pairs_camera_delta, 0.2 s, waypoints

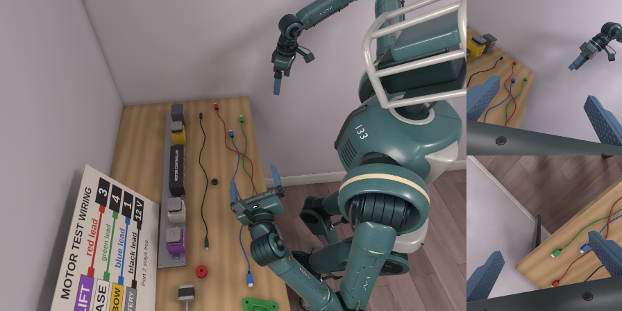R 177 -267 1119, -1 64 77, -41 70 -59, 110. L 54 61 833, -11 -72 69, 89 -37 -25, 110. Base. Camera 936, -2 -64 -77

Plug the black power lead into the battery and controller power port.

R: position x=+6 y=-10 z=+10 rotation rx=-0.5 ry=+1.2 rz=+4.9 | L: position x=+0 y=+0 z=+0
